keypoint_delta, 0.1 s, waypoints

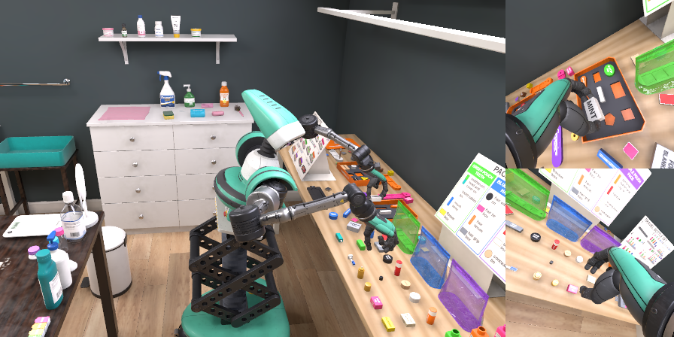R 414 752 1053, -1 100 0, 100 1 -1, 35, tips 15 21 124, 24 72 126, 6 72 126, -10 40 66, -21 40 59. L 568 849 1576, -8 99 -13, -95 -11 -30, 47, tips 15 -16 124, 24 -78 126, 7 -78 125, -10 -42 57, -22 -41 52. Base. Camera 953, 1 42 91, 100 -2 0

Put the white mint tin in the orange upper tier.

R500500500505501501496501501t500500500i501500500r500500500l499500500 L555510461507499499485497474t500486498i500507499m500508498r500499499l500499499 B500500500
